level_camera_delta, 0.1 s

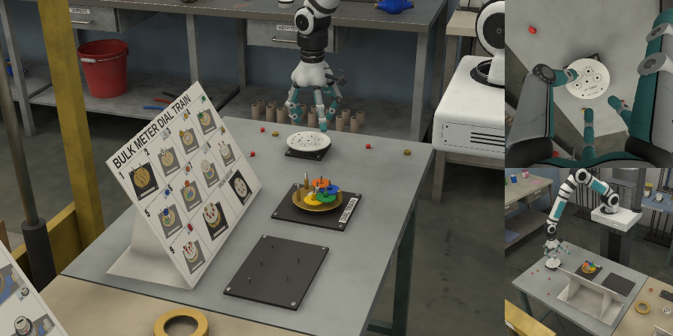R 128 739 1660, 0 100 0, -99 0 15, 69, tips 0 -42 147, 112 -37 130, 25 35 147, -25 34 147, -112 -37 129. Base. Camera 852, -2 47 88, 100 4 0

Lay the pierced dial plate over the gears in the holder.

R500499499500500500500t500500500i502499498m500500500r500500500l501501501 B514485500
